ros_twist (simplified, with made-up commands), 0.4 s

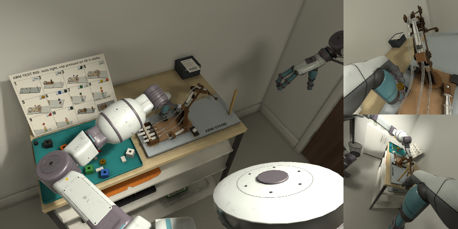R 805 -450 222, 0 1 -100, 9 100 1, 119, tips 21 -14 152, 30 130 154, 6 130 155. L 819 160 60, 0 0 -100, -98 22 0, 20, tips 21 -36 153, 33 -76 153, 9 -76 153. Base. Camera -36 240 1015, 66 -9 -75, -10 -99 4

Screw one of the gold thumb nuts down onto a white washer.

right_twist: {linear: {x: 0.000, y: 0.000, z: 0.000}, angular: {x: 0.00, y: 0.00, z: 0.00}}
right_gripper: {position: 0.119}
right_thumb: {thumb_x: 0.000, thumb_y: 0.000, thumb_z: 0.000}
right_index: {index_x: 0.000, index_y: 0.000, index_z: 0.000}
right_middle: {middle_x: 0.000, middle_y: 0.000, middle_z: 0.000}
left_twist: {linear: {x: 0.000, y: 0.000, z: 0.000}, angular: {x: 0.00, y: 0.01, z: -1.41}}
left_gripper: {position: 0.001}
left_thumb: {thumb_x: 0.001, thumb_y: -0.005, thumb_z: -0.001}
left_index: {index_x: -0.002, index_y: 0.002, index_z: 0.001}
left_middle: {middle_x: -0.001, middle_y: 0.006, middle_z: -0.003}
cmd_vel: {linear: {x: 0.000, y: 0.000}, angular: {z: 0.000}}
